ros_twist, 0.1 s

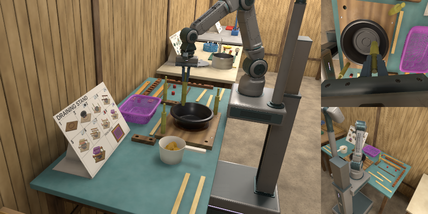R 404 292 292, 0 0 -100, 98 17 0, 11. Base. Camera 146 1632 771, 25 -87 -43, -95 -30 4

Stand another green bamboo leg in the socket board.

twist: {linear: {x: 0.000, y: 0.000, z: 0.000}, angular: {x: 0.00, y: 0.00, z: 0.00}}
gripper: {position: 0.000}
cmd_vel: {linear: {x: 0.062, y: 0.001}, angular: {z: 0.47}}
